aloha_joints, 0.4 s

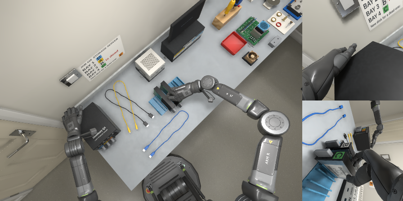R joints 98 55 -121 73 -19 44 46, 579 -306 113, 58 14 -80, -17 98 5, 34, tips 15 22 124, 24 71 126, 6 71 125, -10 40 66, -21 39 59. L joints 58 20 -37 57 33 -46 21, 735 201 107, 30 -15 -94, -95 1 -31, 0, tips 65 -96 80, 23 -80 105, 5 -84 111, -13 -78 106, -32 -68 91. Torso joints 341. Base. Camera 420 -52 1069, 19 -12 -97, -54 -84 0
[1.014, 0.346, -0.651, 0.987, 0.570, -0.801, 0.362, 0.00, 0.065, -0.096, 0.080, 0.023, -0.080, 0.105, 0.005, -0.084, 0.111, -0.013, -0.078, 0.106, -0.032, -0.068, 0.091, 1.705, 0.964, -2.108, 1.268, -0.332, 0.771, 0.809, 0.35, 0.015, 0.022, 0.124, 0.024, 0.071, 0.126, 0.006, 0.071, 0.125, -0.010, 0.040, 0.066, -0.021, 0.039, 0.059, 0.341, 0.000, 0.000, 0.000]

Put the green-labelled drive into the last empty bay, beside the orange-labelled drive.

[1.015, 0.346, -0.651, 0.984, 0.571, -0.800, 0.361, 0.00, 0.065, -0.096, 0.079, 0.023, -0.080, 0.105, 0.005, -0.084, 0.111, -0.013, -0.078, 0.106, -0.032, -0.068, 0.091, 1.658, 0.955, -2.086, 1.234, -0.313, 0.774, 0.769, 0.36, 0.015, 0.022, 0.124, 0.024, 0.071, 0.126, 0.006, 0.072, 0.125, -0.010, 0.040, 0.066, -0.021, 0.039, 0.059, 0.340, 0.000, 0.000, 0.000]
